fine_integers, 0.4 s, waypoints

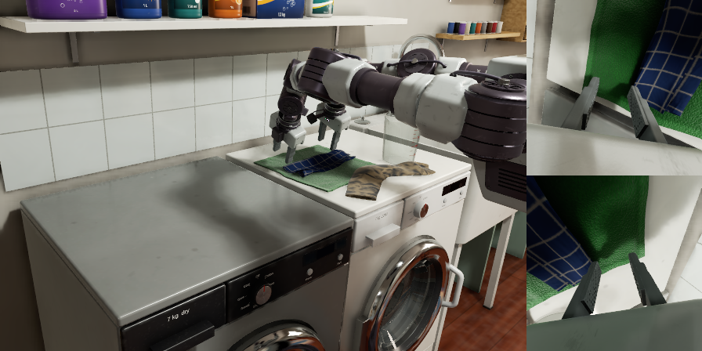R 765 -221 888, 32 -23 -92, 95 4 32, 47. L 753 -8 894, 41 -27 -87, -91 -5 -42, 48. Camera -208 910 1345, 70 -61 -36, -65 -76 3
76475,-22108,88811,19339,19402,968,4673,75331,-833,89376,-20612,20946,-7629,4791

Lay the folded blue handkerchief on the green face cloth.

76595,-22124,91854,19389,19443,952,4773,75440,-785,92479,-20623,20943,-7634,4854
